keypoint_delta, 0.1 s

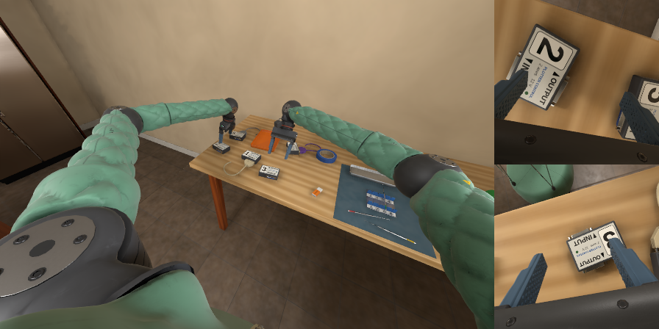R 148 473 640, -26 86 -43, -86 0 52, 75. L -137 539 916, -21 97 10, 42 0 91, 110. Camera 610, 0 64 77, 100 0 0

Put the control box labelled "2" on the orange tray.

R500500500 L491499499477502496537503477
